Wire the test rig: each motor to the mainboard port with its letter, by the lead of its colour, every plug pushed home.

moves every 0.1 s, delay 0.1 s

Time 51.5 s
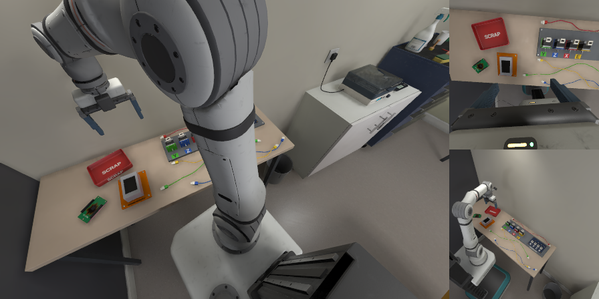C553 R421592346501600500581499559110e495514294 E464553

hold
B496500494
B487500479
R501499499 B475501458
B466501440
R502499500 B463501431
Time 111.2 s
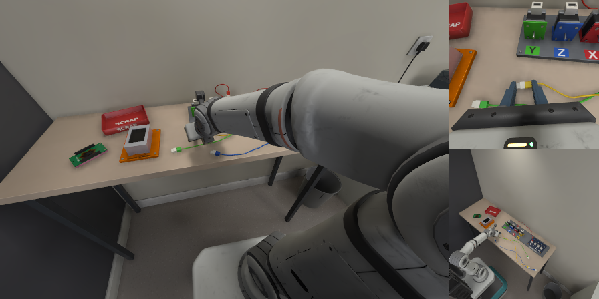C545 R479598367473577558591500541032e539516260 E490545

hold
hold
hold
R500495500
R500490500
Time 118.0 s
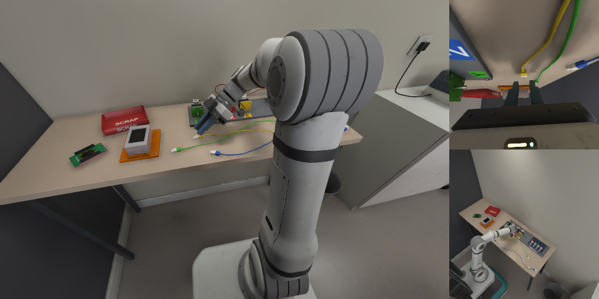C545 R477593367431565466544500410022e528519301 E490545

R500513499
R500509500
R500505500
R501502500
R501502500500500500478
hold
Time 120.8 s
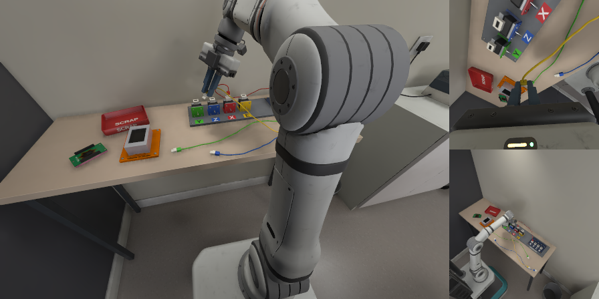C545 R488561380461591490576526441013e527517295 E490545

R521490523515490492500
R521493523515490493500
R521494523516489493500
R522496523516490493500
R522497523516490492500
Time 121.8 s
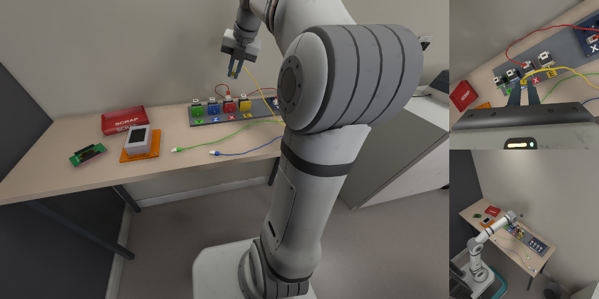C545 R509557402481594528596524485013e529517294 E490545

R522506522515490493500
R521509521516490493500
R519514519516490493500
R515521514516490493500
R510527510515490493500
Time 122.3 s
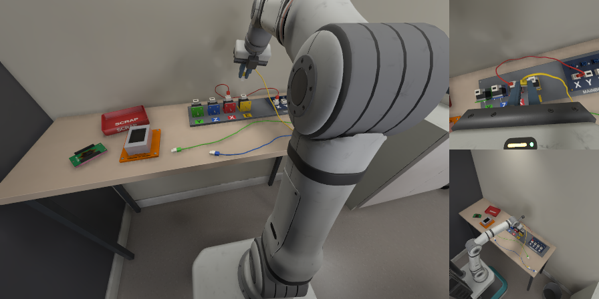C545 R520561412485586549599512508013e531516291 E490545

R506529507512492494500
R503527506508495495500
R502520505504497498500
R500512503
hold
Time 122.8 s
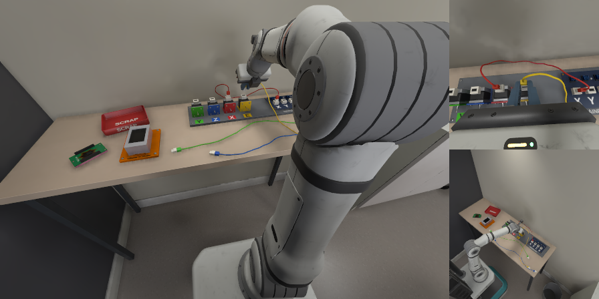C545 R523574416486577562598500521013e531516288 E490545

R499502500
hold
R500500500
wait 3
R500503499
R500505499501501499500
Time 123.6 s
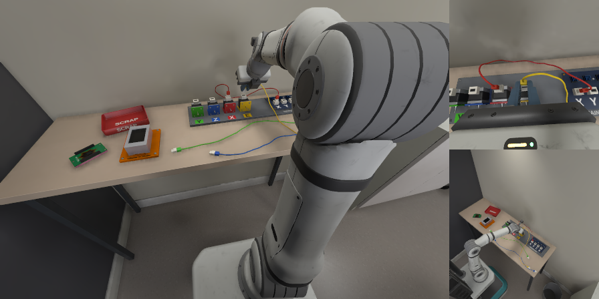C545 R523575416485577562598501522013e531516288 E490545

R500506499
R499504499
R500504500
R500504500
R500505500
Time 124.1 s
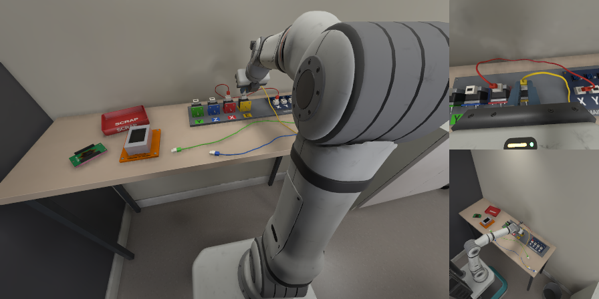C545 R523578416487576563598500521013e531516288 E490545

R500507500
R500513501498500500500
R500518502497500499500
R500524503495500499500
R500528503494500499500
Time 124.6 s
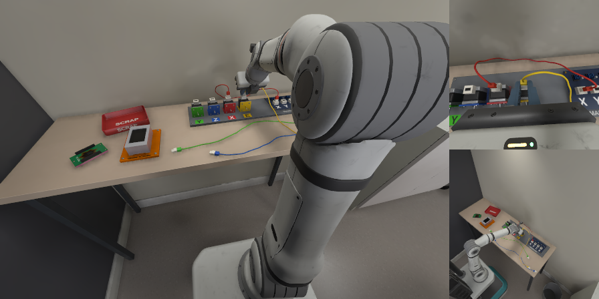C545 R523579417487576564598499521013e531516289 E490545

R500527503
R500523503
R500513502497500499500
R500503500499500500500
R500501500
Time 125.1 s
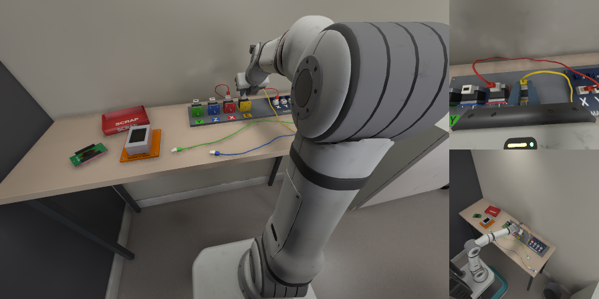C545 R523580417487576564598500521013e531516289 E490545

hold
hold
R500501500500500500510
hold
hold
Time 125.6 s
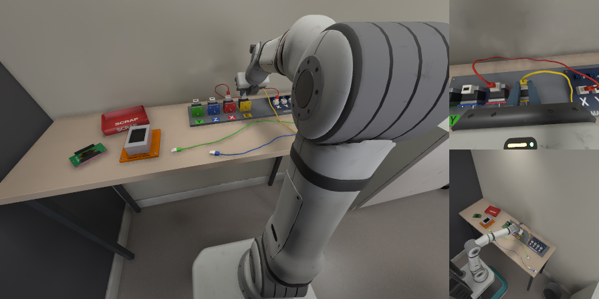C545 R523580416487576563598500521019e531516288 E490545

hold
R500499499
R501495495
R503491490
R506486484
R509485481499499499500
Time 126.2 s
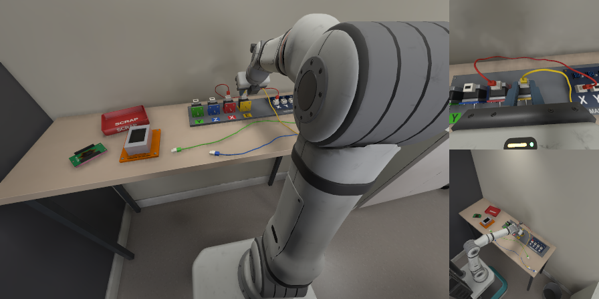C545 R524579414487576563598500521023e531516286 E490545

R515487480498496495500
R520491481496493491515
R524494483494490488500
R525496484493488486500
R526498485493487486500
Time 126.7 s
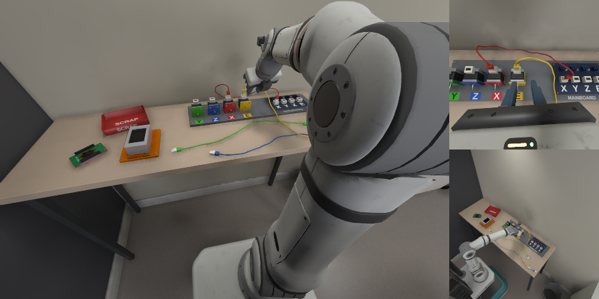C545 R531573405489580558595491530033e532515279 E490545

R527499486493486485500
R528500487493487485500
R527500488493487485500
R527501487493487485500
R528501488493487485500
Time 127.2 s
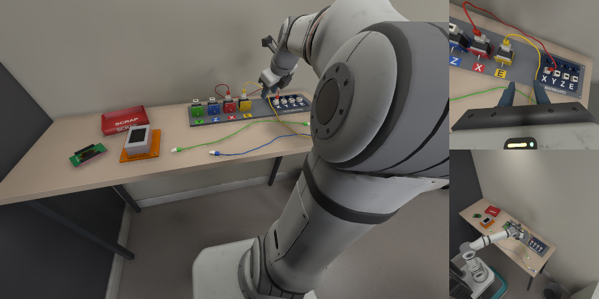C545 R544572398498588548583475551038e532515279 E490545

R528502488494487485500
R528502488494487485500
R527502488493487485500
R528501489493487485500
R528502489493487485500
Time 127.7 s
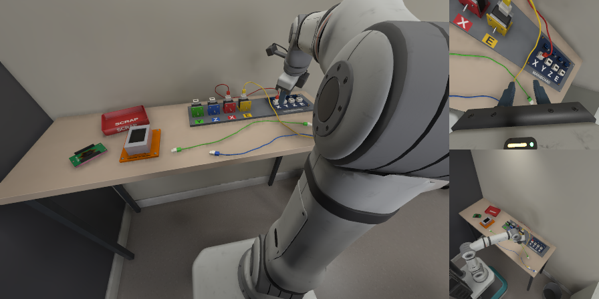C545 R559573391512592537557463573038e533515279 E490545

R528502488493487485500
R528502488493487485500
R528501488494487485500
R528501488494487485500
R528501487493487485500
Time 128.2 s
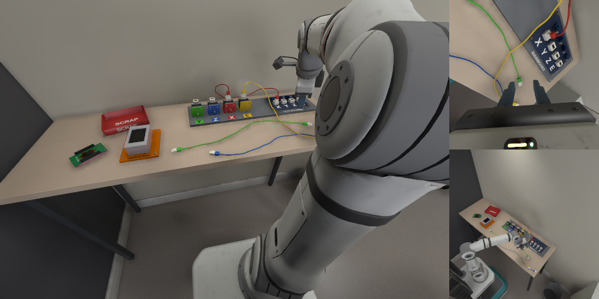C545 R573574385528591531528462588038e533515278 E490545

R528502488493487485500
R527502488493487485500
R528502488493487485500
R528502489494487485500
R528502488494487485500
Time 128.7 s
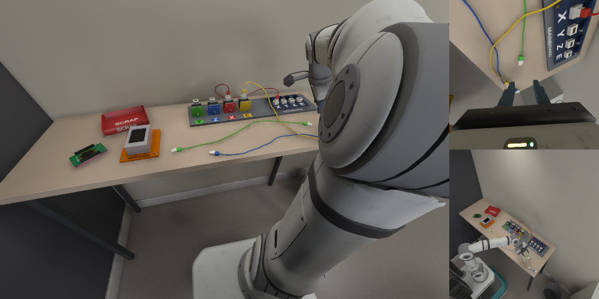C545 R587575379544585528498470595038e533515275 E490545

R527503488493487485500
R527503488493487484500
R527505489493487485500
R523510489494487485500
R518517492494487486500
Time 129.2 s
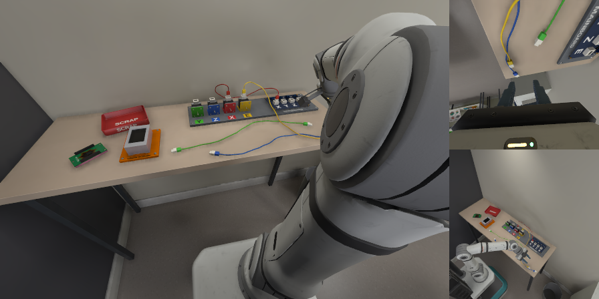C545 R601577373558575531469486594038e531515271 E490545

R511523495495490488500
R505524499496493492500
R501520500498496496500
R500512500
R500505499
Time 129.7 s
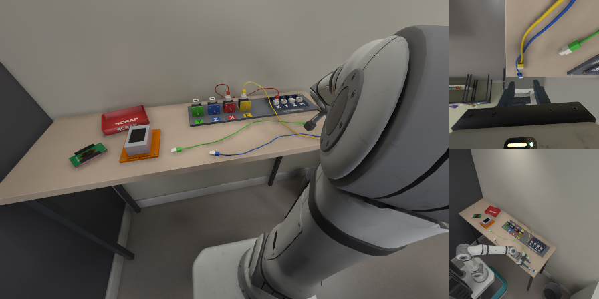C545 R606587371565567535453500588038e531515271 E490545

R500502500
hold
hold
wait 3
R501504499500504499484
R502508498500507498500
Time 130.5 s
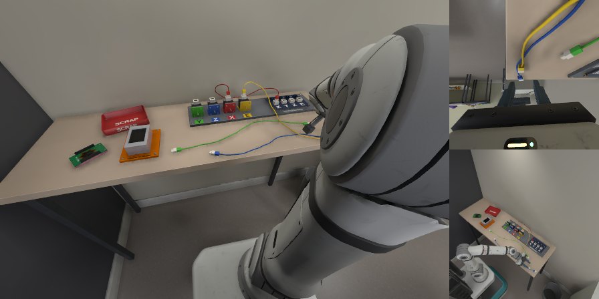C545 R606588371565567535453500588038e532515272 E490545

R502512498501510497500
R502513498501511497500
R501513499501508498500
R501512500
R500508499
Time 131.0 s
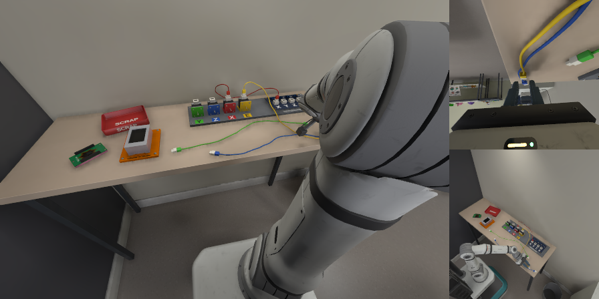C545 R607594370572564526467500594022e534515277 E490545

R500505500
R500503500
hold
hold
R500500500500500500478
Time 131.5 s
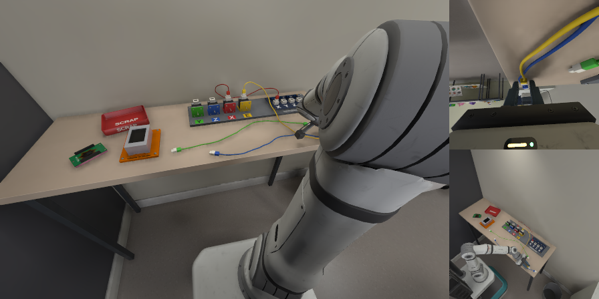C545 R607596370573564525467500594022e534515279 E490545

hold
hold
hold
hold
hold
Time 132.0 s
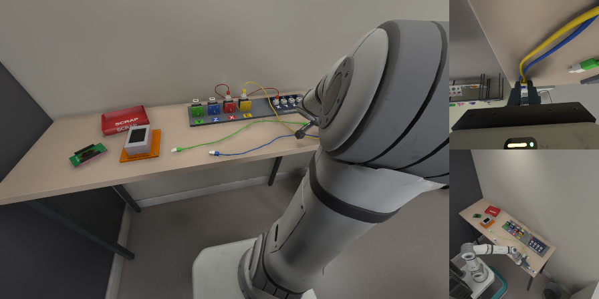C545 R607596370573564525467500594013e534515279 E490545

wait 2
R500494500
R500488500500501501500
R500481500502502504500
R499479501504505507500
R499477503506508510500
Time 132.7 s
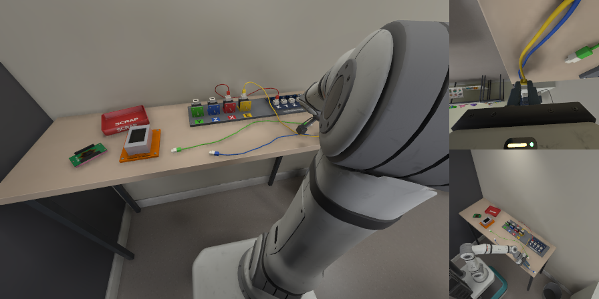C545 R607591370571566525469497595013e534515277 E490545

R499477506506511513500
R498479509507512514500
R496482513508512515500
R495487516508511514500
R494490519508511515500
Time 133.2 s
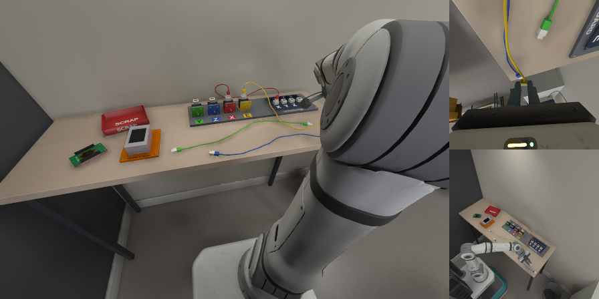C545 R606582373560577521488482598013e534515278 E490545

R494494520508512515500
R493495521508512515500
R493496520508512514500
R493496520508511514500
R494497520508511515500
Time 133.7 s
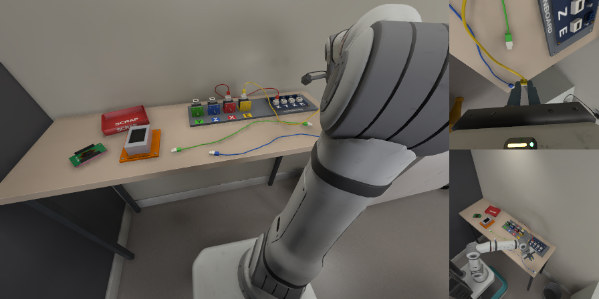C545 R602578384542588523517468593013e538516287 E490545

R494498521508512515500
R494498520508512515500
R494497520508512515500
R494498519508511515500
R494499520508511515500
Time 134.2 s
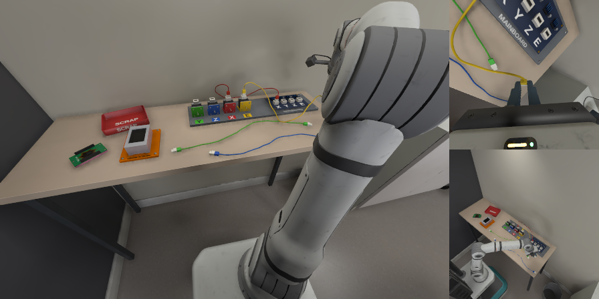C545 R599577395524593529545464582013e543518295 E490545

R494499519508512514500
R494499519508512514500
R494499519508512515500
R494500519508511515500
R495500519508511515500
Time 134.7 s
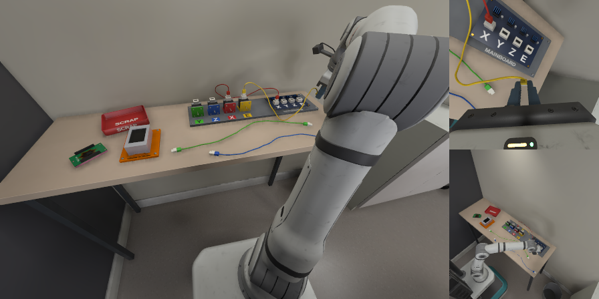C545 R596576404507592538569468565013e547520300 E490545

R494501519508512515500
R495501519508512515500
R494502519508512514500
R494503519508512514500
R494504518508512515500
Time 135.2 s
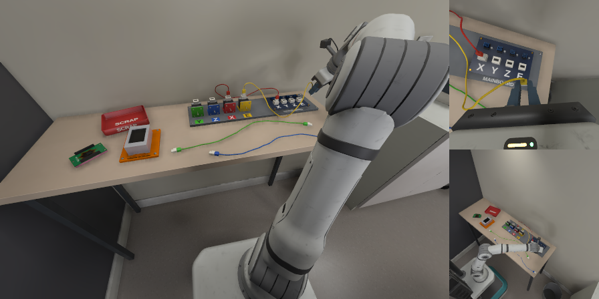C545 R593577414494586551587480545013e550522304 E490545

R495506518508511515500
R495507517508511514500
R495509516507509511500
R495511514505506508500
R496511511502503504500
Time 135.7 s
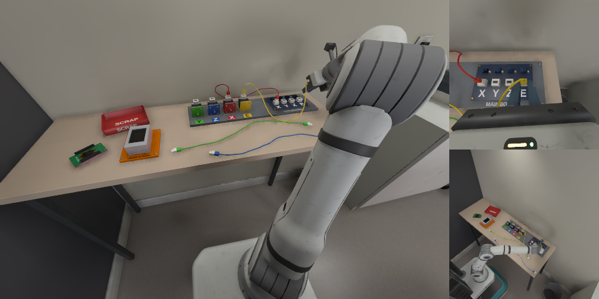C545 R591580422486577563596495527013e552523306 E490545

R498509507
R499504503
hold
hold
hold
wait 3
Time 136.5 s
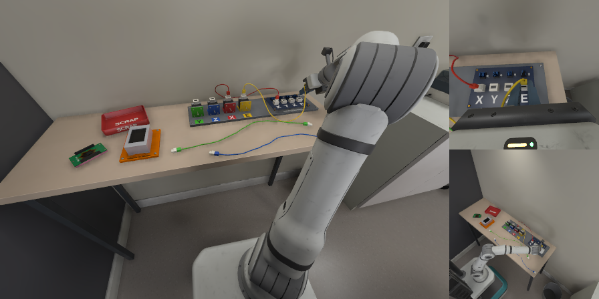C545 R590584425485575564597498525013e553524309 E490545

R499503499500500501500
R499505499
R499506499
R499504499
R499504499
R500504499500501500500
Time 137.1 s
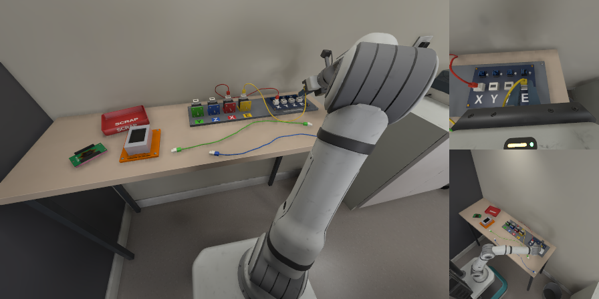C545 R589586425484575564597499525013e553524309 E490545

R500505500
R500507500499500500500
R500512501498500500500
R501518502496500500500
R501523502495500500500
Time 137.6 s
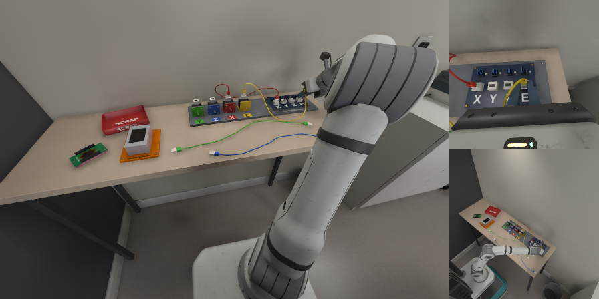C545 R589587425485574565597499524013e553524309 E490545

R501527503494500499500
R501526503
R501523503
R500513501497500500500
R500503500499500501500
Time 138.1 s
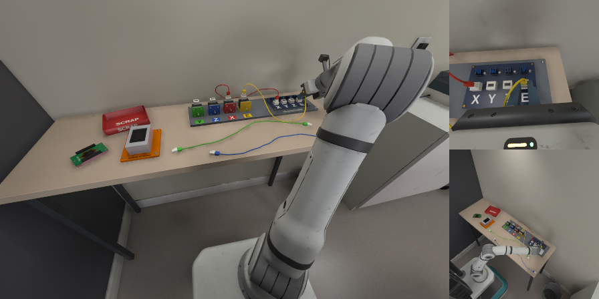C545 R590589426485575564597499524013e554525311 E490545

R500501499500500501500
hold
hold
R500501499499500500510
hold
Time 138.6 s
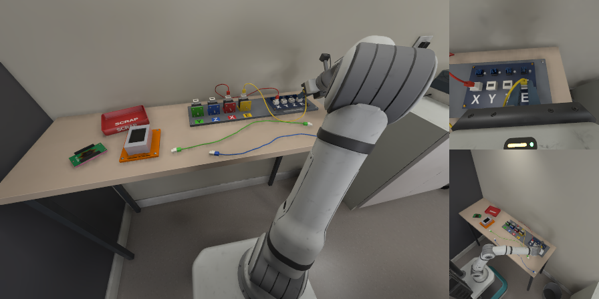C545 R590589425484575565597499524013e553524309 E490545

hold
hold
R500499500
R501496496
R501491489
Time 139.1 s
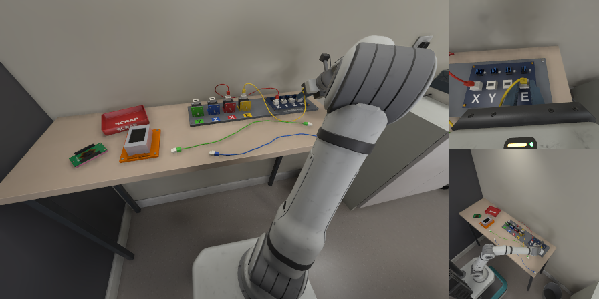C545 R590589425484575564597500524023e553524309 E490545

R498484479
R492480471499502501500
R480482468494505504500
R468488469490507506515
R461494473487509507500
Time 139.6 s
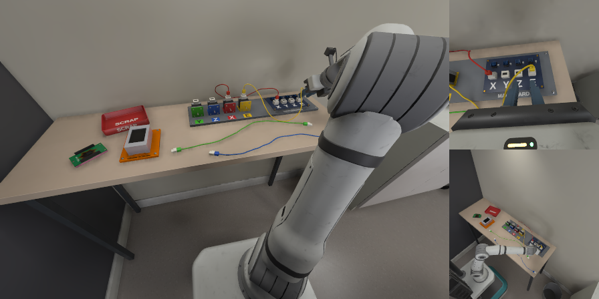C545 R584581413484578561598504520023e548520300 E490545

R458497474485511508500
R457498476484511509500
R456500477484511509500
R456500477485511508500
R456500477485511508500
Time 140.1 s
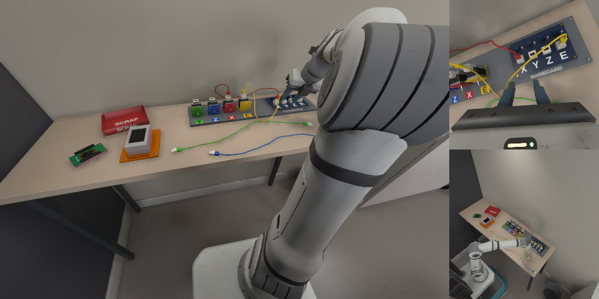C545 R563580400483589543598520498038e539517290 E490545

R456499477485511509500
R456500478484511509500
R456500478484511509500
R456500478485512509500
R456500478485512509500
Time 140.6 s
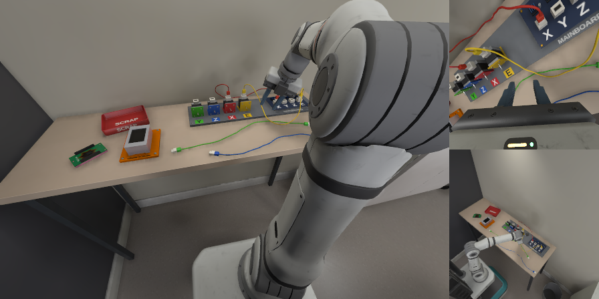C545 R543580390477594525592529475038e535516286 E490545

R456500478485511509500
R456500478485511509500
R456500477485511509500
R456499477485511509500
R456500478485511509500
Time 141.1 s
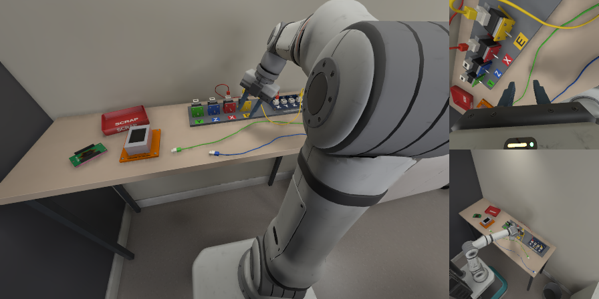C545 R518580378465594505578532446038e532515283 E490545

R456500478485511509500
R456500478485511509500
R457499478485511509500
R456499478485512510500
R456500478485512510500
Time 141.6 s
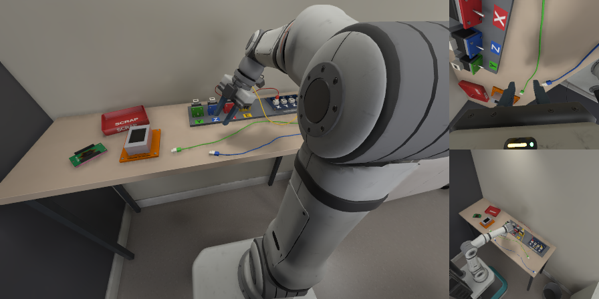C545 R496580367451587489561525425038e531515282 E490545

R456500478485511509500
R456501478485511509500
R457502479485511509500
R458505479485512509500
R461507481485511509500
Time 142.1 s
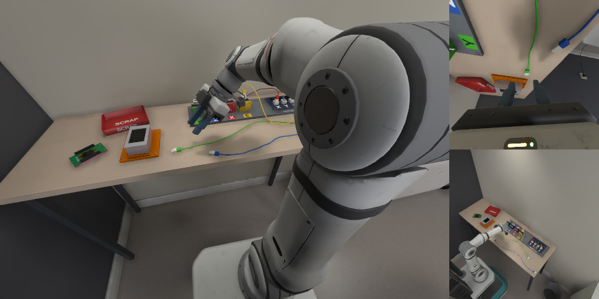C545 R474581356436574480541511410038e530515280 E490545

R468511484488509507500
R477514490492506505500
R486513494496504503500
R494510498
R499505499
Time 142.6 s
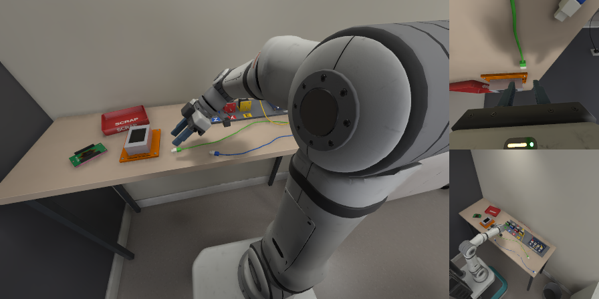C545 R461587350427564477529500404038e529515280 E490545

R500502500
hold
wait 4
R500504500500500500484
R500508500
R500512500
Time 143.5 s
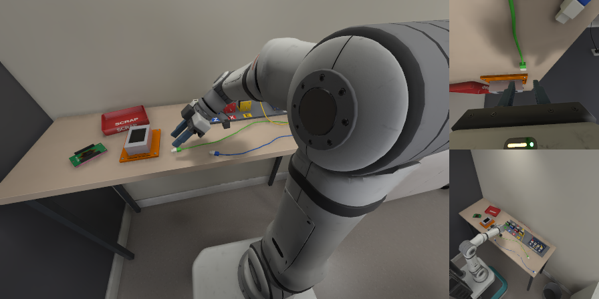C545 R461588350426564478529500404038e529515281 E490545

R500512500
R500513500
R500513500
R500513500
R500511500
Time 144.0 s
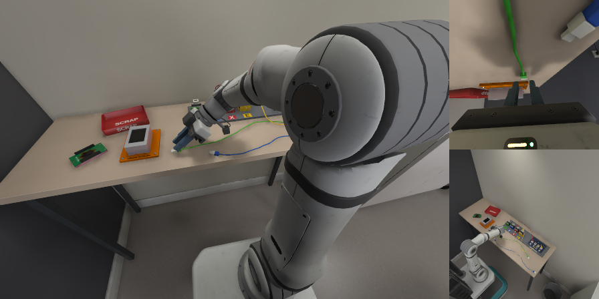C545 R461593350426564477529500404022e528515283 E490545

R500508500
R500505500
hold
R500502500500500499500
R500502500500500499478
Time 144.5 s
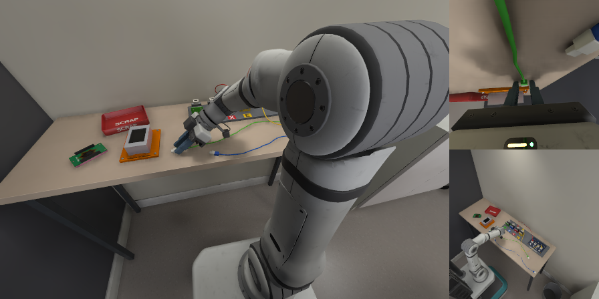C545 R461597350426564478529500404022e527516285 E490545

hold
hold
hold
hold
hold
R500496501
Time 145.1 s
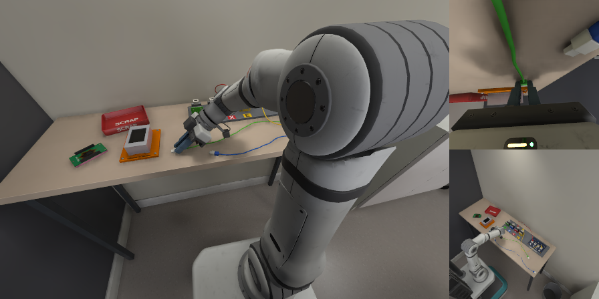C545 R461597350427564477530500404013e527516285 E490545

R500490502501500499500
R500481502504497498500
R500476502507494496500
R500474503511492494500
R500474505513490493500
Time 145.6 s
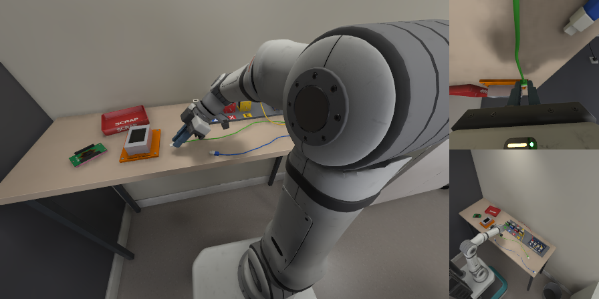C545 R461590351431569478534505406013e528515282 E490545

R500474507515489492500
R500475509515488492500
R502477511515488492500
R503479514515489492500
R503482517515489491500
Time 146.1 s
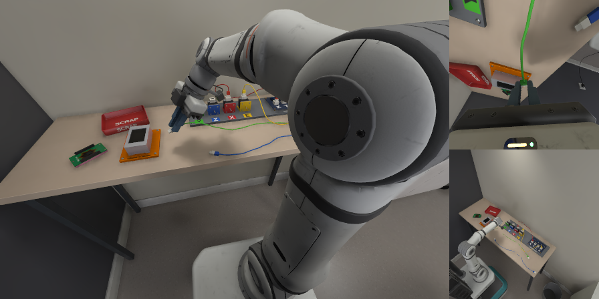C545 R462579354444581484552520417013e529515279 E490545

R503486519515489491500
R504490521515489492500
R505491522515488492500
R505492522515488492500
R504494523515489491500
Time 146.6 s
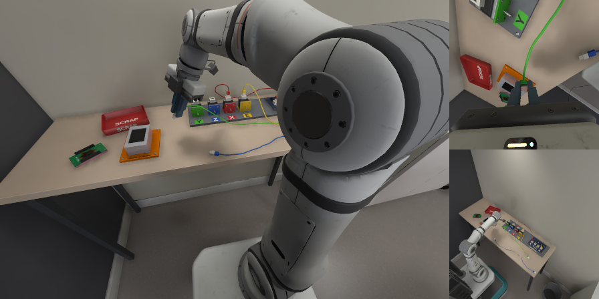C545 R464571365460592498573531439013e527515282 E490545

R505495522515489491500
R505496522515489491500
R505497522515488492500
R504498522515488492500
R505498522516489492500
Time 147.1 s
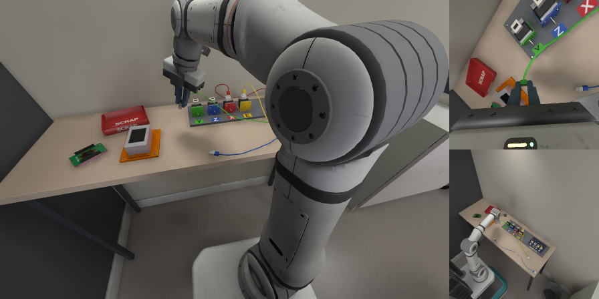C545 R466569376473595516588531463013e525516285 E490545

R505499522516489491500
R505499521515489491500
R505500521515489492500
R505500521515489492500
R506500521516488492500
